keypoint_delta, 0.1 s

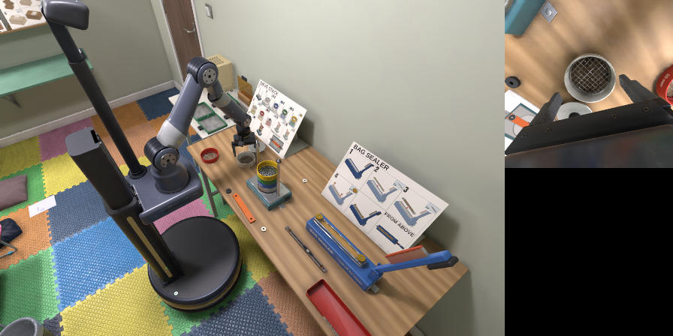R -97 985 1063, 0 100 0, -99 0 -15, 110. Base. Camera 1051, -5 72 69, 100 6 0

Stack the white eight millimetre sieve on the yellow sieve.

R499503498501500501501500501 B500500500
